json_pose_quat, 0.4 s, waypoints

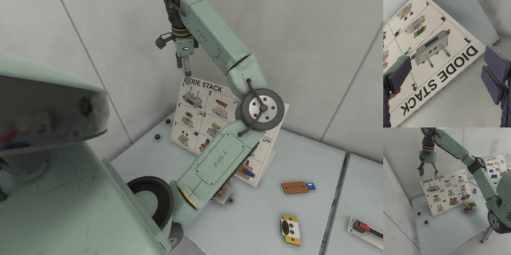R 607 288 307, 9 20 -98, 52 82 22, 90. Base. Camera 218 -213 612, 45 59 -67, 73 -68 -11
{"arm": {"position": [0.607, 0.288, 0.307], "rotation": [0.013, 0.275, 0.955, 0.109], "gripper": 0.090}, "base": [0.000, 0.000, 0.000]}

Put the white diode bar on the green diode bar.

{"arm": {"position": [0.607, 0.287, 0.308], "rotation": [0.013, 0.275, 0.955, 0.110]}, "base": [0.004, 0.006, 0.005]}
